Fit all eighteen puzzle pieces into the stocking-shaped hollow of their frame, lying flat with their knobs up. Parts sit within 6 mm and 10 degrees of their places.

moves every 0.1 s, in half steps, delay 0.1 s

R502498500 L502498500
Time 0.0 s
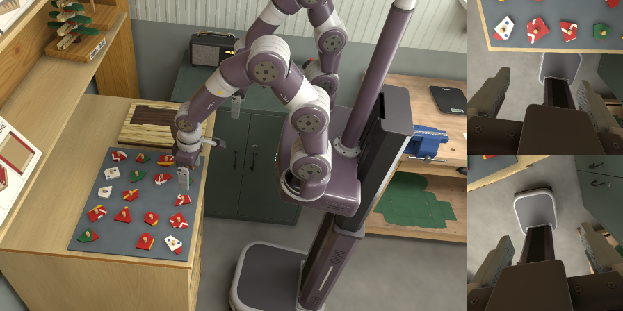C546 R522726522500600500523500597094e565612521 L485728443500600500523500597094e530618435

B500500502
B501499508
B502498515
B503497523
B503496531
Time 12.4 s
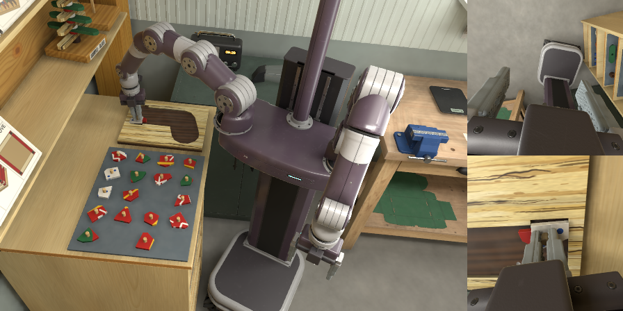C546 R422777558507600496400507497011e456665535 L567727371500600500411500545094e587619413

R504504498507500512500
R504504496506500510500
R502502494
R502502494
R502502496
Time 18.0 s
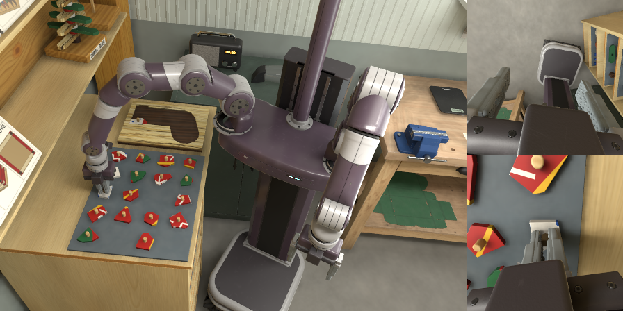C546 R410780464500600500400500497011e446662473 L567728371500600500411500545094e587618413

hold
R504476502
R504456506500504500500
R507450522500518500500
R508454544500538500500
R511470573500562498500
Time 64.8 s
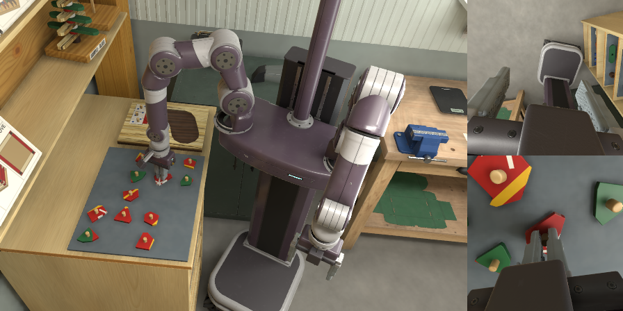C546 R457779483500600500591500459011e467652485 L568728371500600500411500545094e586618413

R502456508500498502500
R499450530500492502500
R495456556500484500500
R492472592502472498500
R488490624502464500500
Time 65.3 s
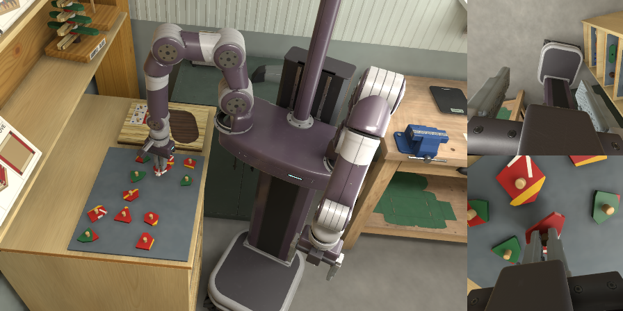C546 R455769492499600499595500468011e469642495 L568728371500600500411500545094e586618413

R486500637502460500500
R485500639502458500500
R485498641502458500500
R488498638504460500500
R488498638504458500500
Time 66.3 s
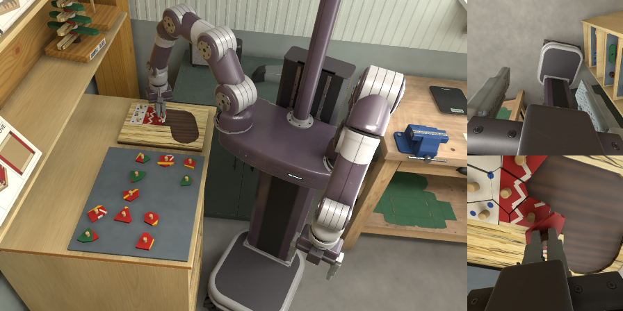C546 R446769564500600499591501542011e473653539 L567727371500600500411500545094e586618413

R496526548504484500500
R499536524
R500524508502498502500
hold
hold
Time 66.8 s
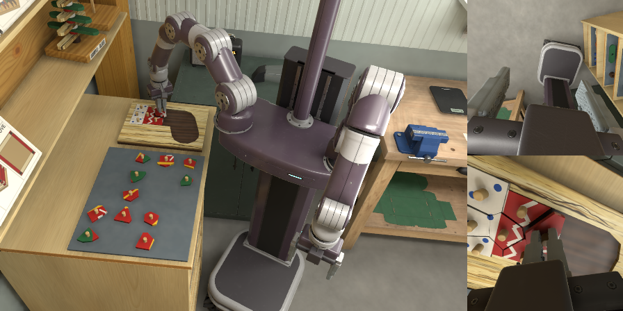C546 R445776573500600500586500551011e472660543 L568727371500600500411500545094e586618413

R502498498
hold
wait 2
R500498498
R500498498
hold
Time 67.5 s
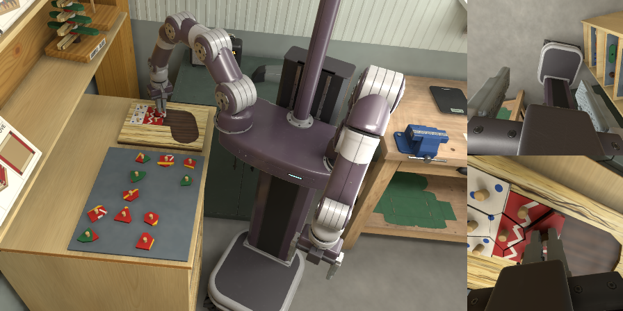C546 R445776573500600500586500551011e472660543 L568727371500600500411500545094e586618413

hold
R500498500492500500500
R500498500482500501500
R500500500480498501500
R502502500
R502504500
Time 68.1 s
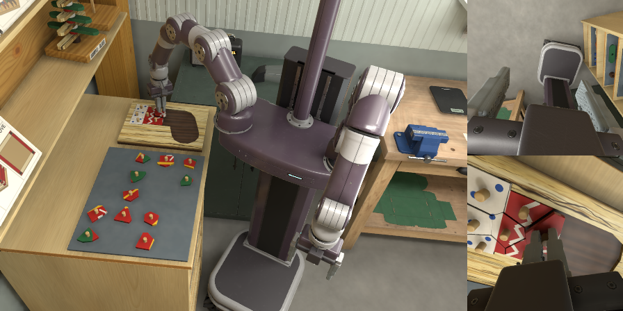C546 R444776573500599489586506551011e472663546 L568727371500600500411500545094e586618413

hold
hold
R504498500
R504500502502500500500
R502502500508500500500
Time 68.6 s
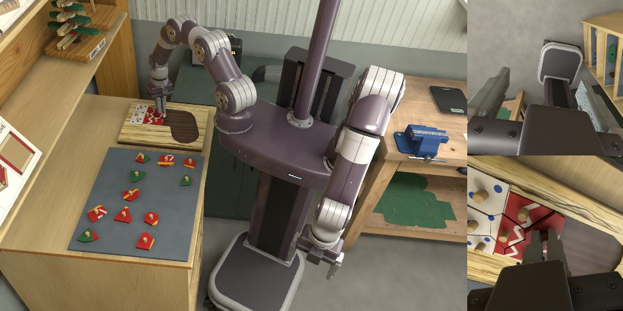C546 R445777573500599489586506551011e473664547 L568727371500600500411500545094e586618413

R502504498514500501500
R502504498516500499500
R498504498510500498500
R494504498
R496504498502500500500
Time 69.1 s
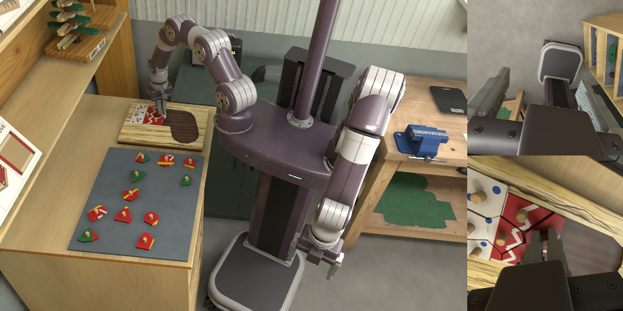C546 R444778573500600499586500551011e471663544 L568727371500600500411500545094e586618413

hold
hold
R500500500
R500500500
hold
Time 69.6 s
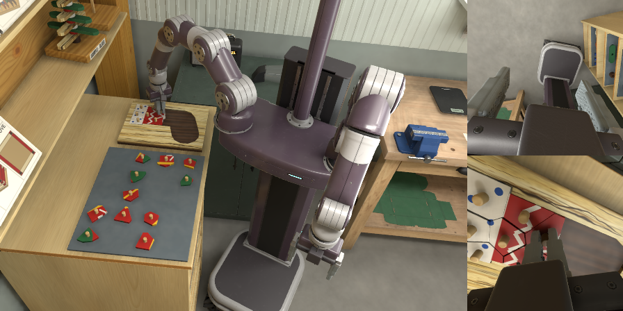C546 R444779573500600500586500551011e471663544 L568727371500600500411500545094e586618413

hold
R502500498500500500515
hold
hold
hold
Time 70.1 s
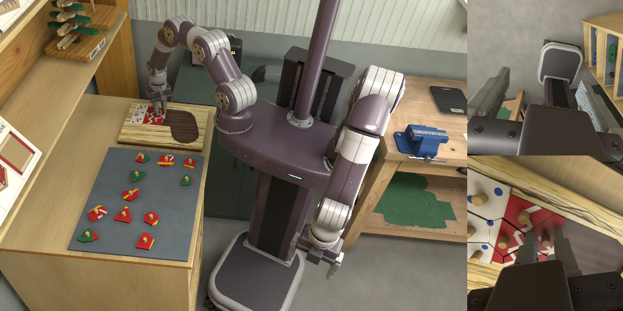C546 R444779573500600500586500551026e471663544 L567727371500600500411500545094e586618413

R502486500
R500468498
R497456484
R492454462500498500500
R483466431500496500500
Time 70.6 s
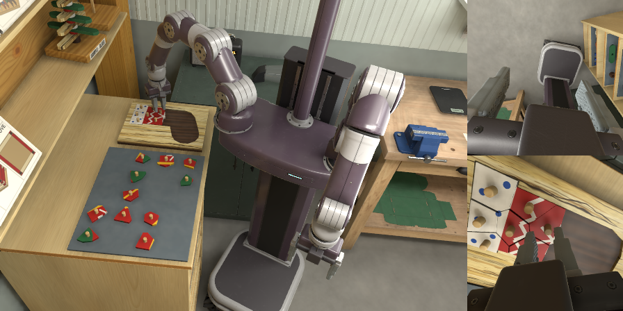C546 R442771569500600500586500552026e471656540 L568727371500600500411500545094e586618413

R473482397500494500500
R468494374498494500500
R466498368498494500500
R466498370498494500500
R466498372498494500500
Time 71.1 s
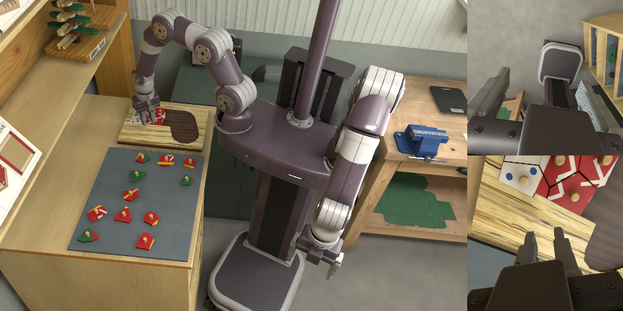C546 R434769538500600501583499556026e463649522 L567727371500600500411500545094e586618413

R466498370498492500500
R468498372498492500500
R466498372498494502500
R466498370496494502500
R468498370496494502500
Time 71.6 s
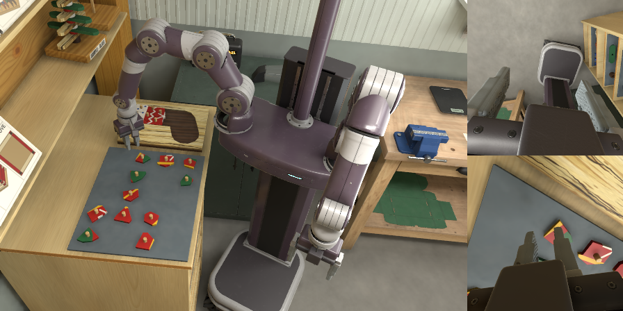C546 R424769503500600501579499561026e456648499 L567728371500600500411500545094e586618413

R468498372498492502500
R468500372498492500500
R466498372498494500500
R466498370496494500500
R466498372496494502500
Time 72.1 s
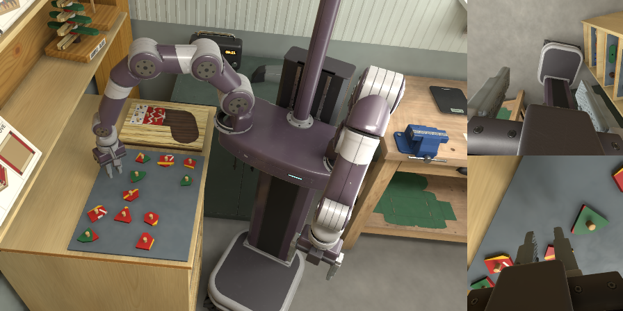C546 R415769468501600501575499566026e453652477 L567728371500600500411500545094e586618413

R470500380498494502500
R473502397498494502500
R480504417498494500500
R487510443
R491510468
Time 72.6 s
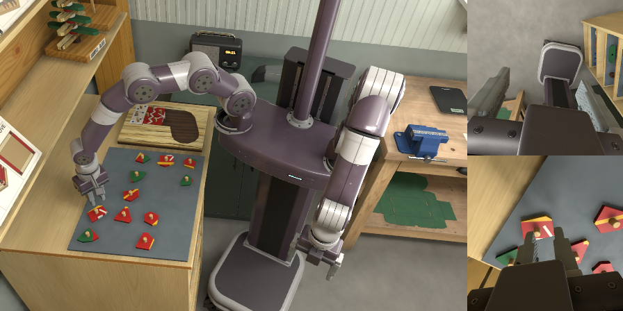C546 R409771443501600501572499569026e452661462 L567728371500600500411500545094e586618413

R497504488
hold
R502498500498500502500
hold
hold
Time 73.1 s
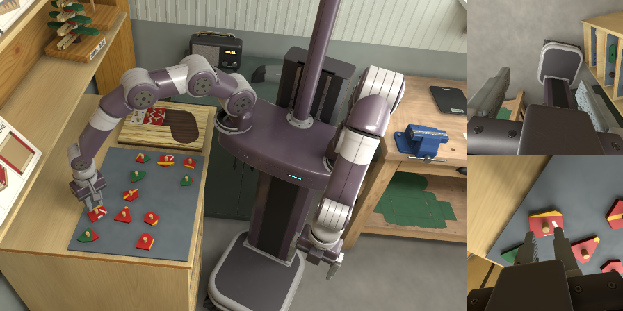C546 R408771441500600500572500569026e452662461 L568728371500600500411500545094e586618413

R502518502
R502536502
R502538500
R502528500
R504514500
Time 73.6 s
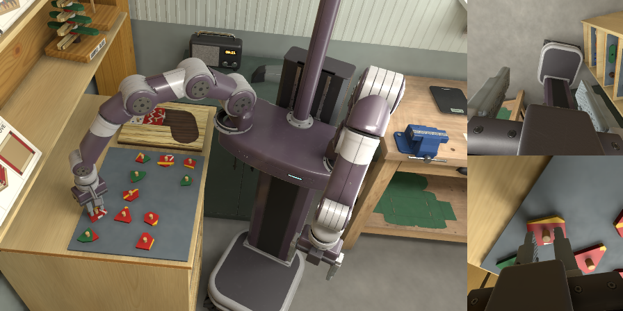C546 R408779441500600500572500569026e450668461 L567728371500600500411500545094e586618413

R504502502
hold
hold
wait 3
R504496500
hold
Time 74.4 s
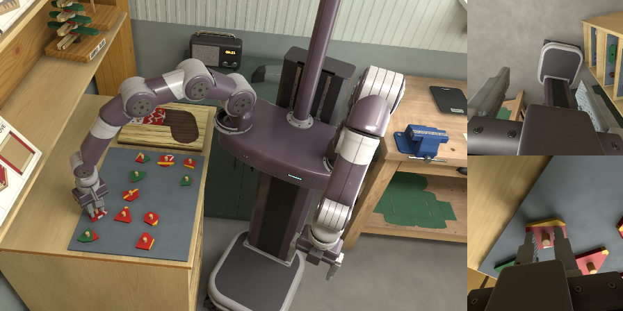C546 R408780441500600500572500569026e450669461 L567728371500600500411500545094e586618413

R504496502
hold
hold
R502498500500500500475
hold
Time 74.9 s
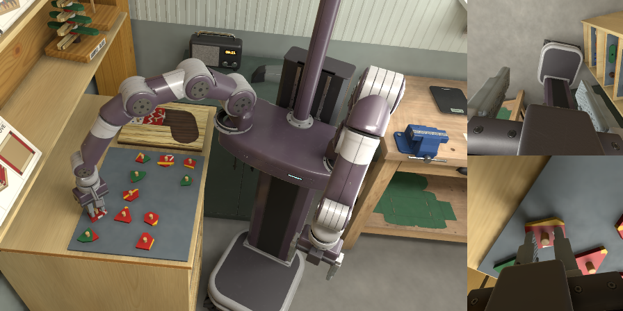C546 R408780442500600500572500569026e450668461 L567728371500600500411500545094e586618413

hold
hold
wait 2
R504476502
R506456506500502500500
R511450527500512500500
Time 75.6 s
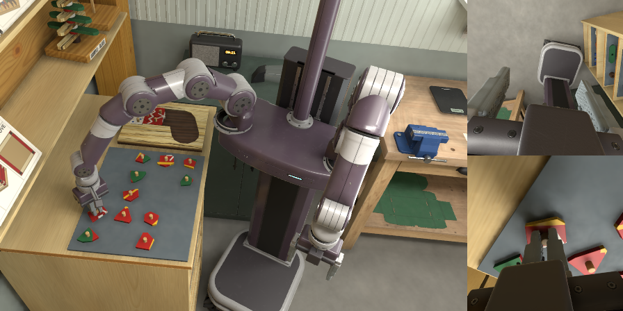C546 R408777442500600500572500569011e451664462 L567728371500600500411500545094e586618413

R520456551500524500500
R532470584500540498500
R541486610500552498500
R544496620500558498500
R546500622502558498500
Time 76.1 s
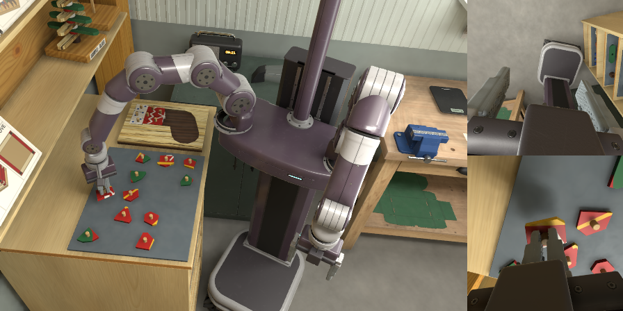C546 R415769462500600499591501541011e454652476 L568728371500600500411500545094e586618413

R546500622502560498500
R546498622502560500500
R546498622502560500500
R544498622502558498500
R544500624502558498500
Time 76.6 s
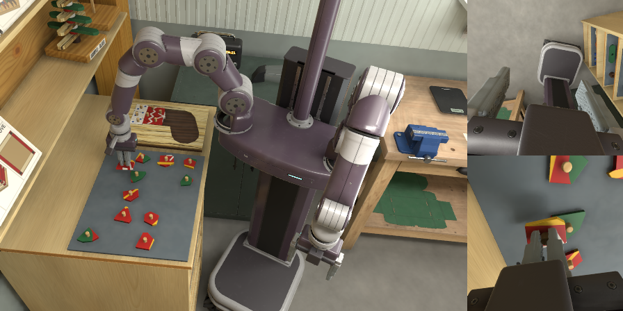C546 R427769495499600499599500486011e457647497 L567728371500600500411500545094e586618413

R546500622502560498500
R546498624502560500500
R546498622504560500500
R546500622502560498500
R544500622502558498500
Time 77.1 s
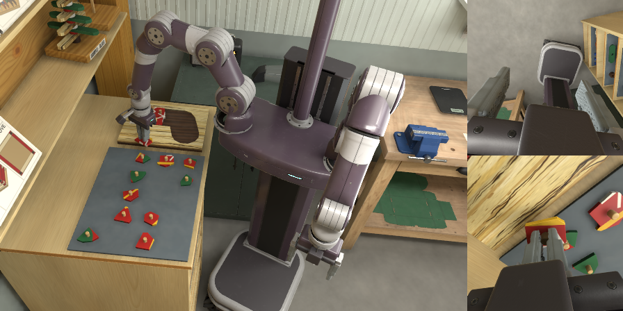C546 R438769528499600499576500436011e465646519 L568727371500600500411500545094e586618413

R544498622502558498500
R544498622502560498500
R544500624502560498500
R545500618504558500500
R536504596504546500500
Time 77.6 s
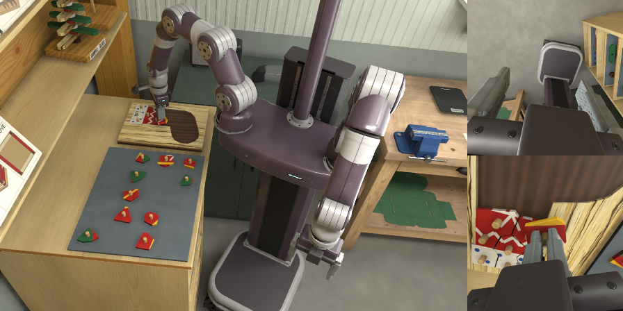C546 R449769561500600499531499405011e475650538 L568727371500600500411500545094e586618413

R527512569502534500500
R516526543502520498500
R507536522502510500500
R502524508502504500500
hold
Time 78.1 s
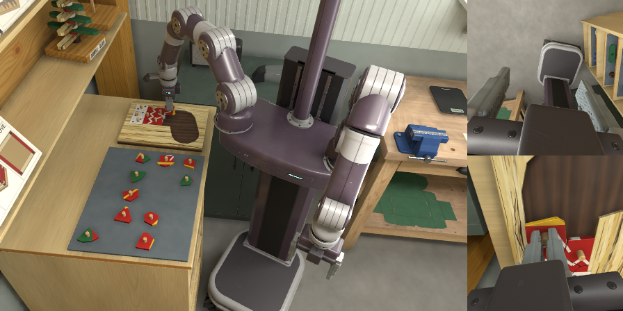C546 R454776574500600499508499400011e477658546 L568727371500600500411500545094e586618413

R502498498
hold
hold
hold
hold
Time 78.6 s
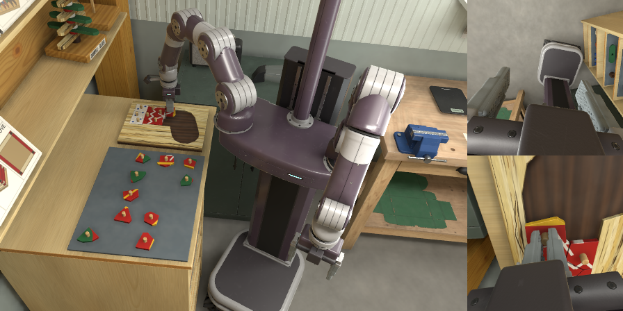C546 R454776574500600500508500400011e477658545 L568727371500600500411500545094e586618413

R500498498
R500498498
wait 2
R502500500
R504504500
R504506498
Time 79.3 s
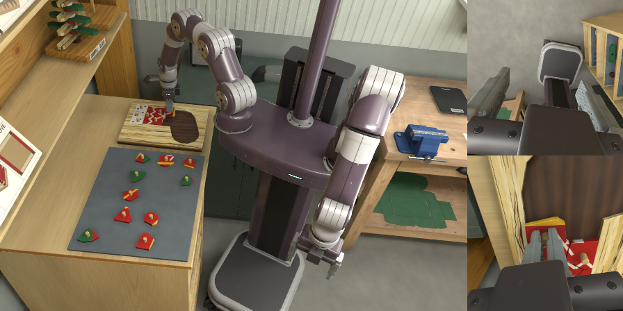C546 R454776575500600500508500400011e477659546 L568727371500600500411500545094e586618413

R504506498
R502506500
R498506504
R498506504
R498502504
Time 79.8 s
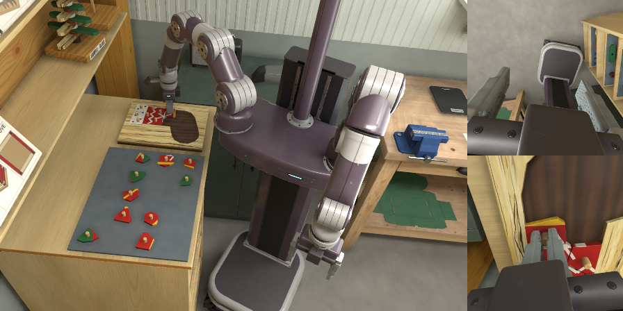C546 R454779575500600499508499400011e476661546 L568727371500600500411500545094e586618413

R502498500500500500500
R500498502
hold
hold
hold
